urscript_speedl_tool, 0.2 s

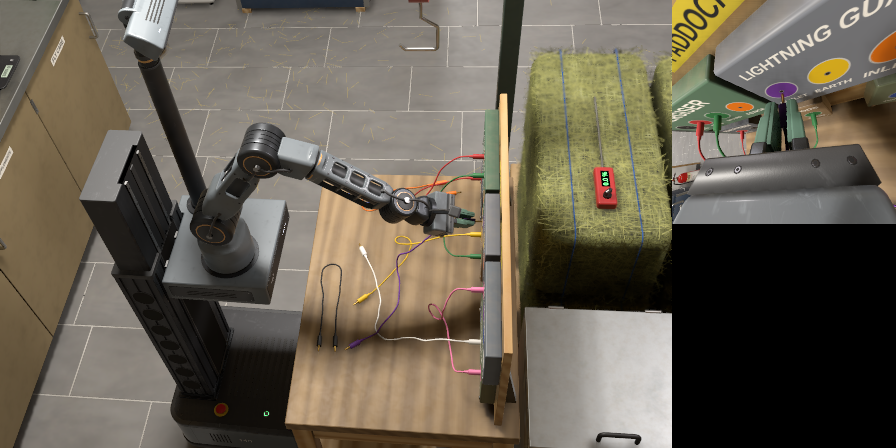R 157 1551 1173, 86 50 10, -11 38 -92, 11. Base. Camera 1812, -8 79 60, 99 10 0

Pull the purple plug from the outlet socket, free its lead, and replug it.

speedl(in_tool([0.021, 0.001, 0.035, 0.00, 0.00, 0.00]), a=5)
rq_move(255)
set_base([0.000, 0.000, 0.00])
